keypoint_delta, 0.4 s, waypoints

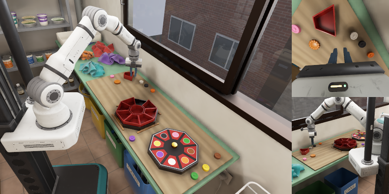R -48 684 1159, 0 100 -1, 100 0 -4, 20. Base. Camera 1601, 4 61 79, 100 -6 0

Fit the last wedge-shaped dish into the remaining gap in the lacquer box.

R492515576500501507500501501 B500500500
